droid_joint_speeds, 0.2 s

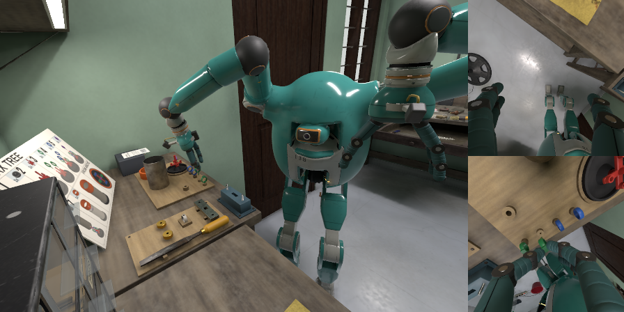R joints 145 12 128 119 54 70 -112, 322 -396 83, -28 10 -96, -84 -51 19, 11, tips 0 -10 146, 12 9 147, -12 27 146. L joints 127 67 -77 100 -68 98 -27, 481 160 216, 0 0 -100, 0 -100 0, 126, tips 0 75 145, 12 -74 147, -12 -74 147. Torso joints 412. Base. Camera 938 59 415, -83 -41 -38, -41 91 -8

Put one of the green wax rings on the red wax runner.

[0.11, 0.26, -0.47, -0.17, -0.25, 0.46, 0.43, 1.00, 0.000, 0.000, 0.000, 0.000, 0.000, 0.000, 0.000, 0.000, 0.000, 0.00, -0.01, 0.00, -0.01, 0.00, 0.00, 0.00, 0.00, 0.000, 0.000, 0.000, 0.000, 0.000, 0.000, 0.000, 0.000, 0.000, 0.000, 0.000, 0.000, 0.00]
